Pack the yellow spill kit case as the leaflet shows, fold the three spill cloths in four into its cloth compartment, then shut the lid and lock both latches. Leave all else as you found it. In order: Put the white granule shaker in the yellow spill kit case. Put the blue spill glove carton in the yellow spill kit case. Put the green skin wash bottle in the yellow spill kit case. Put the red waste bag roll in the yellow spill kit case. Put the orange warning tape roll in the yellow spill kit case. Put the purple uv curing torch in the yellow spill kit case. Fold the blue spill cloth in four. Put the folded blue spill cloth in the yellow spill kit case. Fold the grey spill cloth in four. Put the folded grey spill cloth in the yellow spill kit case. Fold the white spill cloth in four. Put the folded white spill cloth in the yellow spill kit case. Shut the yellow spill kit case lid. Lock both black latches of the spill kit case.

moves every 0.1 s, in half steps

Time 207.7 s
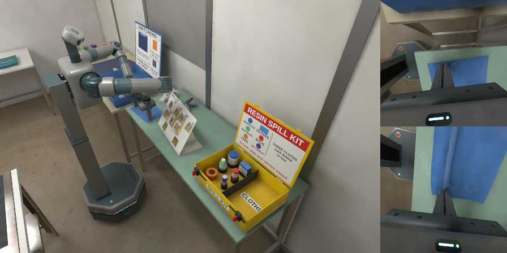C539 R404807658500600501579499561003e450694603 L365807711500600501578499562003e328693770

hold
hold
hold
R495502496500500500510 L495498496500500500511
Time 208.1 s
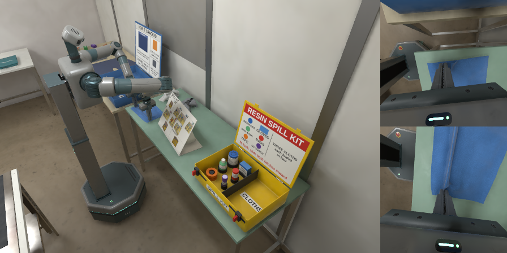C539 R404807658500600501579499561005e450694603 L365808711500600500578499562005e327693770

R492502493500500500518 L492498493500500500521
R488500492 L488498492
R488498492500500500508 L486498491500500500510
R486500491 L486500491
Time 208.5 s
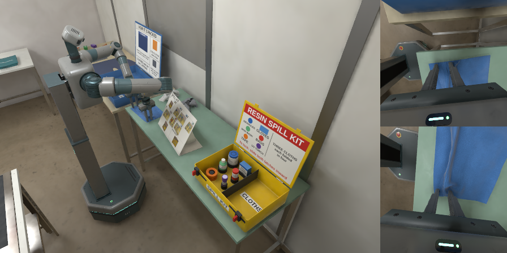C539 R403807657500600501579499561029e450695603 L364807710500600500578499563034e327693770

R488500492500500500508 L485500488500500500510
R488500492 L485498488
R490498492 L487498489
R492498493 L490498492
